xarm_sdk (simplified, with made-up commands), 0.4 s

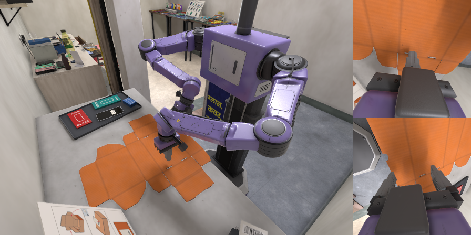R 354 -46 871, 41 1 -91, 91 3 41, 94. L 492 98 853, 0 0 -100, -100 -3 0, 0. Base. Camera 724 529 1465, -42 -66 -63, -84 54 0
right.set_servo_cartesian([354.1, -45.8, 870.6, 156.0, 0.2, 91.9])
right.set_gripper_position(850)
left.set_servo_cartesian([492.4, 98.3, 852.8, -180.0, 0.1, -88.2])
left.set_gripper_position(0)
base.move(0.0, 0.0, 0.0)

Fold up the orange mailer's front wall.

right.set_servo_cartesian([337.7, -33.3, 872.5, 155.2, -0.1, 91.4])
left.set_servo_cartesian([492.7, 98.2, 852.7, -180.0, 0.1, -88.2])
base.move(-0.1, 0.0, 0.0)
